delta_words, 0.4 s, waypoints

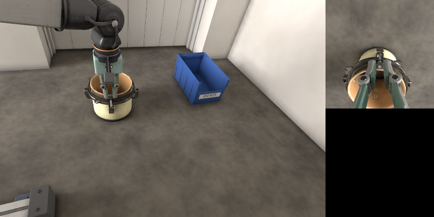R -111 399 468, 1 100 0, -96 1 -28, 13. Base. Camera 555, 9 69 72, 99 -13 0

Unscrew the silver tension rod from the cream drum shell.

R cw 62
